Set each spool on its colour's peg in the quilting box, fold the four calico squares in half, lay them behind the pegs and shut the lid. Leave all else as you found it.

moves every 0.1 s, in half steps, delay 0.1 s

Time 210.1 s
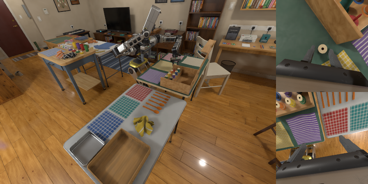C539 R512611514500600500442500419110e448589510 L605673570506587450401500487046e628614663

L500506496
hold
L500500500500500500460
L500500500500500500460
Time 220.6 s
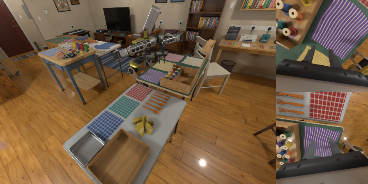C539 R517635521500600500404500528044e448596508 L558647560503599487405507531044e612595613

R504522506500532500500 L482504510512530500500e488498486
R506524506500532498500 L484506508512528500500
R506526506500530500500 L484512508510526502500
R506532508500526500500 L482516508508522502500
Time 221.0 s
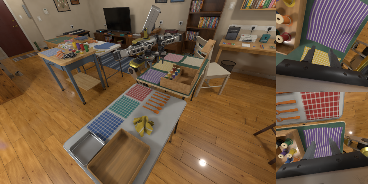C539 R518640523500600500413500550044e448596508 L555648561501600496414503551044e610595610

R506548512500514500500 L482528508506512500500
R508566512 L480544506
R510574512e512520490 L484556502
R510574514e516524488 L488562500
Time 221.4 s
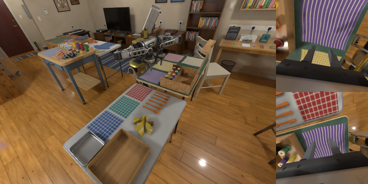C539 R520650525500600500420500560044e450597507 L551654563500600500420500560044e608599607

R510572514 L490564500
R508568512 L490560500
R508556510 L494550498
R504542508 L496536498
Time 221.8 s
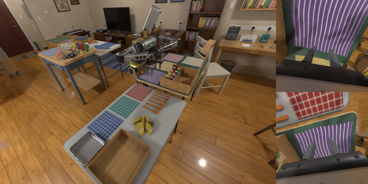C539 R522666528500600500420500560044e454601504 L548667563500600500420500560044e606606605

R502522504 L496520500
hold
hold
hold
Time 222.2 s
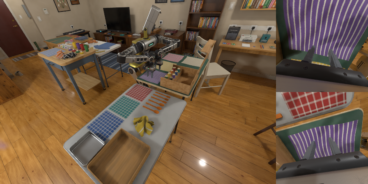C539 R522672529500600500420500560044e457601503 L547672563500600500420500560044e606609605

R502510498 L502508500
R502522498e502512496 L502518500
R502526498e502516496 L500524500
R500522500 L498520500
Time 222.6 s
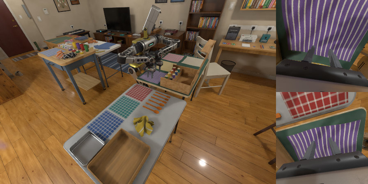C539 R522674528500600500420500560044e457602503 L548674563500600500420500559044e606610605

R502512500 L500512500
hold
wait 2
R500502500 L500502500
L500504500
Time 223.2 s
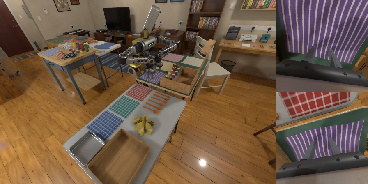C539 R523677528500600500420500560044e458604503 L548677563500600500420500560044e605611605

R500502500 L500506500
R500502500 L500506500
R500504500 L500506500
L498506500
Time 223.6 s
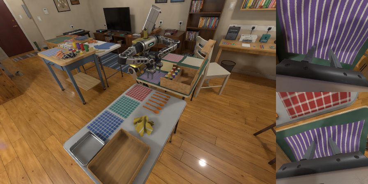C539 R523677528500600500420500560044e458604503 L548678563500600500420500560044e605612605

L498506500
R500502500 L500508500
hold
R500504498
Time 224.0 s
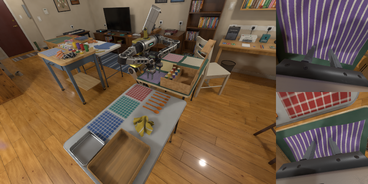C539 R523678529500600500420500560044e458604502 L548678563500600500420500560044e605612605

R500502498500500500495 L500506500500500500494
R500502500
R500502500
R500504500
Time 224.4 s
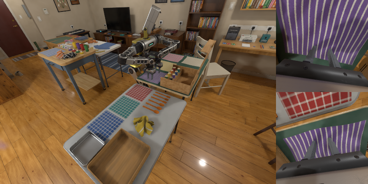C539 R523678528500600500420500560039e458604502 L548678563500600500420500560039e605612605

R500506500
hold
R500504500
hold
hold
L500504500
hold
L500506500
hold
hold
hold
hold
R500506500
hold
R500504500
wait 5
R500506500
hold
R500504500
hold
hold
hold
hold
R500506500
hold
R500504500
hold
hold
hold
R500506500
hold
R500504500
hold
hold
hold
R500506500
hold
R500504500
L500508500
hold
R500506500 L500506500
hold
R500504500502500500494 L500506500500500500494
hold
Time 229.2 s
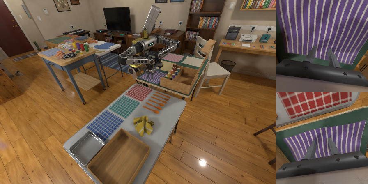C539 R523678528500600500420500560039e458604502 L548678563500600500420500560036e605612605

hold
hold
R500506500500500500495 L500506500500500500494
hold
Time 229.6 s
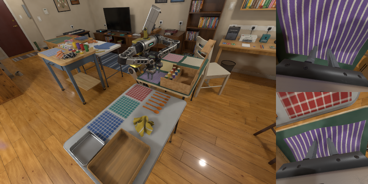C539 R523678528500600500420500560028e458604502 L548678563500600500420500560028e605612605

R498504500500500500497
hold
R500504500500502500496 L500506500500500500494
R500506500
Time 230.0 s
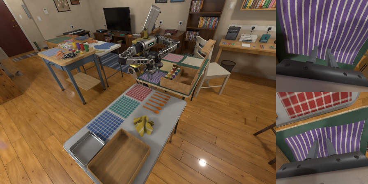C539 R523678528500600500420500560023e458604502 L547678563500600500420500560023e605612605

hold
R500504500
R500504500500500500494 L500508500500500500494
hold
L502506500
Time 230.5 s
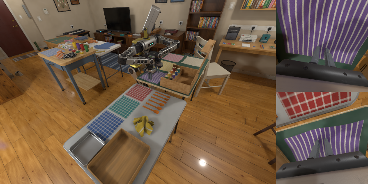C539 R523678528500600500420500560017e458604502 L547678563500600500420500560018e605612605

hold
R500506500502500500494 L502506498500500500494
hold
R500504500 L500506500500500500497
hold
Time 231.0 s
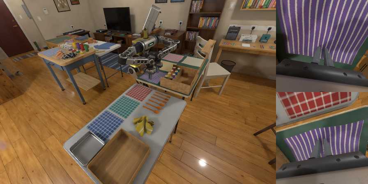C539 R523678529500600500420500560012e458604502 L547678563500600500420500560012e605612605

R500504500500500500496 L500506500500500500497
hold
L502506500500500500505
hold
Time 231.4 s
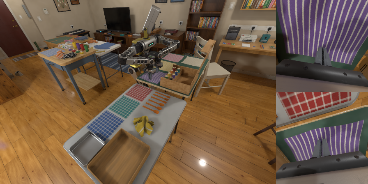C539 R523678528500600500420500560005e458604502 L547678563500600500420500560003e605612604

R500506500500500500495 L500506500500500500495
hold
hold
R498504500
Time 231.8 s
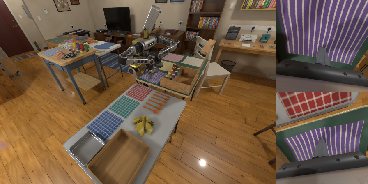C539 R523678528500600500420500560000e458604502 L547678563500600500420500560000e605612604

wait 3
R500506500
hold
hold
R498496500 L502496500
R500484500 L502486500
R500474500 L502476498
R500472500 L500472500
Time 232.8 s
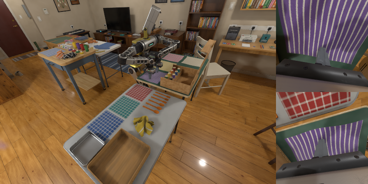C539 R523677528500600500420500560000e458604503 L548677563500600500420500560000e605611605

R500474498 L500472500
R502474498 L500472498
R502474500 L502474498
R502478500 L502478498
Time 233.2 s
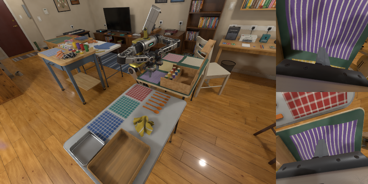C539 R523671528500600500420500560000e456603503 L548671563500600500420500560000e606608605

R500486500 L500486500
hold
L500500500
hold
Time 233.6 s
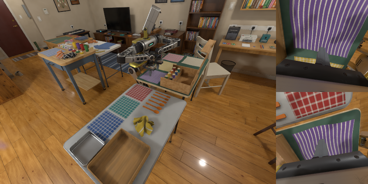C539 R523668528500600500420500560000e456602503 L548668563500600500420500560000e606607605

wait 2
R500514500500500500540 L500514502500500502540
R500526502500500500540 L500526502500502502540
R500532502500502500540 L500532502500502500540
R500532502500502500540 L500532502500502500540
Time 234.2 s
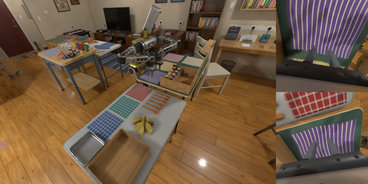C539 R523671528500600500420500560046e457603503 L548671563499600500420500561049e606609605

R500530502502502500539 L500532504500502500535
R500528502 L502530502
R500518500 L500518502
hold
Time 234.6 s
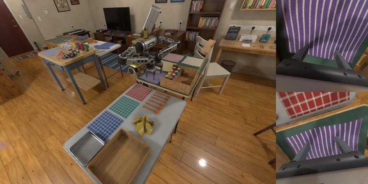C539 R523677529500600501421499561084e458604502 L548678563500600500421500561084e606612605

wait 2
R500500500
R500504500 L500504500
R500506500 L500508500
R500506500 L500510500
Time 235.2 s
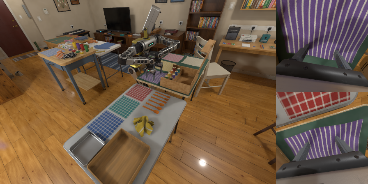C539 R523678529500600501421499561084e458605502 L548678563500600500421500561084e606613605

R500506500 L500510500
R500508500
L500508500
R500506500
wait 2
R500506500500500500493 L500506500500500502493
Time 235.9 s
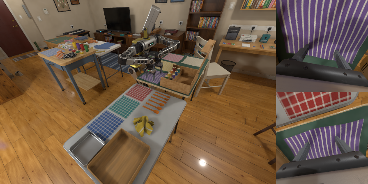C539 R523678529500600500421500561084e458605502 L548678563500600500421500561084e606613605

hold
hold
L500508500
R500506500502500500492 L500508500500500500493
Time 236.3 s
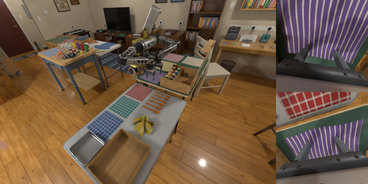C539 R523678529500600500421500561078e458605502 L548678563500600500421500561077e606613606

hold
hold
R498506500
R498508500500500500493 L498506500500500500492
hold
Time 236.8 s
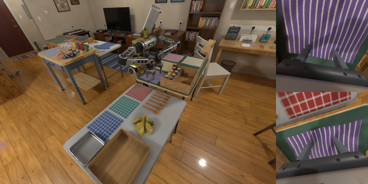C539 R523678529500600500421500561070e458605502 L548678563500600500421500561071e606613606

R498506498500500500497 L500508500
hold
R500506498500500500494 L500508498500500500493
hold
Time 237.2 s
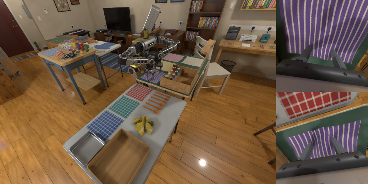C539 R523678529500600500421500561062e458605502 L548678563500600500421500561063e606613605

hold
hold
R500508498502500500492 L500508498500500500492
hold
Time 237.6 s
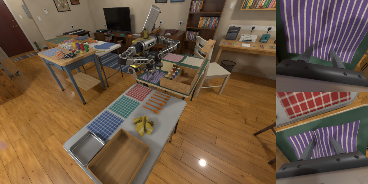C539 R523678529500600500421500561057e458605502 L548678563500600500421500561057e606613605

R498506498
hold
R498506498500500500493 L500508498500500502492
hold
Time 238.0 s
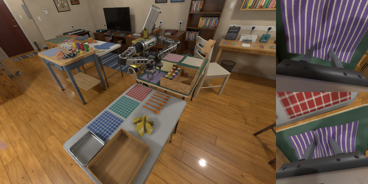C539 R523678529500600501421500561043e458605503 L548678563500600500421500561043e606613605

R498508498
hold
R498508498500500502492 L500508500500500500493
hold
R498506498
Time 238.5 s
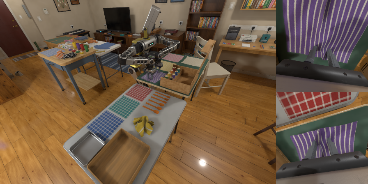C539 R523678529500600500421500561035e458605502 L548678563500600500421500561036e606613605

hold
R498506498500502500493 L500508500500500500492
hold
R498508498
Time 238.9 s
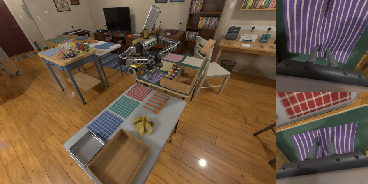C539 R523678529500600500421500561029e458605503 L548678563500600500421500561029e606613605

hold
R498508498500500500492 L500508500500500500492
R498506498
hold
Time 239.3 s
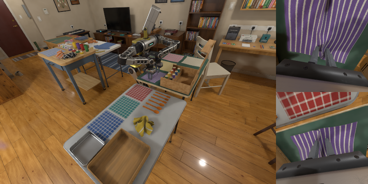C539 R523678529500600500421500561022e458605503 L548678563500600499421500561022e606613605

hold
R498506498500500502492 L500508500500500500492
hold
hold
R496508500
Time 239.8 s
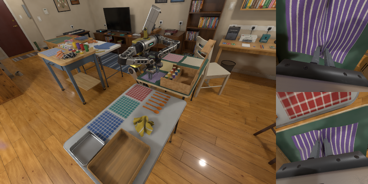C539 R523678528500600500421500561015e458605502 L548678563500600499421500561015e606613605

R496508500502500500493 L500508500502500500494
hold
R496508498
hold
